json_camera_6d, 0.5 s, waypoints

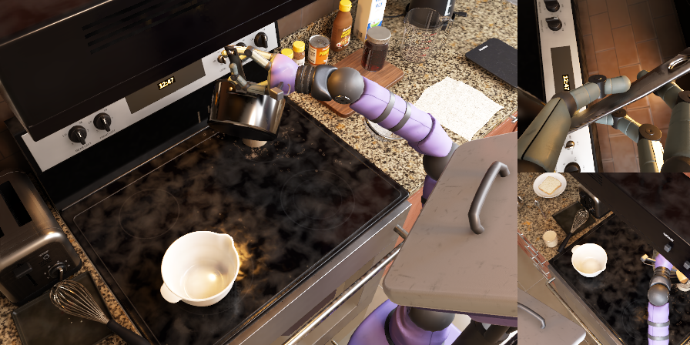R -60 -227 1064, -96 -18 20, 1 -77 -64, 10, tips 20 17 130, 18 43 147, -18 -6 132, -18 -36 147. Camera 1975, -1 -62 -78
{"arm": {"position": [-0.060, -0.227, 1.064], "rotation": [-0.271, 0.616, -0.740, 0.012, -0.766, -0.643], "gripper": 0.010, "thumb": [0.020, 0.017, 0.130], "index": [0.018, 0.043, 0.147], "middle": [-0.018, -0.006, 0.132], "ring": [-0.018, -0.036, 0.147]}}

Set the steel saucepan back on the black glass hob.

{"arm": {"position": [-0.072, -0.172, 1.052], "rotation": [-0.272, 0.795, -0.542, -0.055, -0.576, -0.816], "gripper": 0.000, "thumb": [0.017, 0.028, 0.119], "index": [0.018, 0.026, 0.145], "middle": [-0.018, -0.018, 0.127], "ring": [-0.018, -0.033, 0.146]}}
